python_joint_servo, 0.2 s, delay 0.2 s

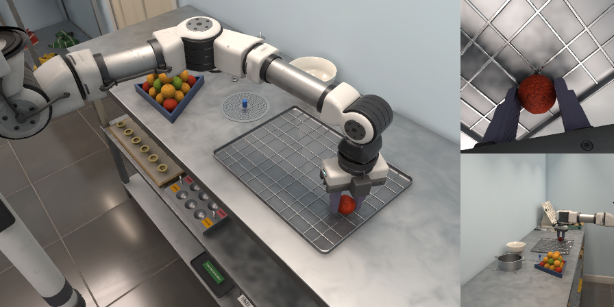R joints 13 90 95 79 89 85 37, 611 -473 867, 1 0 -100, 78 -62 0, 38. Torso joints 643. Base. Camera 116 -661 1495, 50 52 -69, 68 -73 -6
arm.servo_j([0.224, 1.572, 1.659, 1.374, 1.561, 1.489, 0.647])
arm.gripper.move(0.038)
torso.move(0.643)
base.move(0.000, 0.000, 0.000)

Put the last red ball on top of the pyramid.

arm.servo_j([0.201, 1.612, 1.630, 1.405, 1.530, 1.524, 0.641])
arm.gripper.move(0.034)
